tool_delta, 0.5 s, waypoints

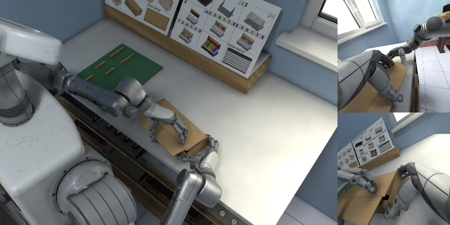R 104 1039 689, -54 45 71, 79 -2 61, 104, tips 9 -11 131, 24 122 128, 7 120 129, -11 120 127. L 10 995 691, 15 94 -32, -98 18 9, 92, tips 10 3 134, 25 -105 135, 6 -105 135, -11 -106 131. Base. Camera 1854, 1 77 64, 100 -1 0

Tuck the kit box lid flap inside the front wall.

R500500500500500499497t499528503i500484505m500494501r500494502 L490487498493495501490t500500500i500500500m500500500r500499500 B500500500
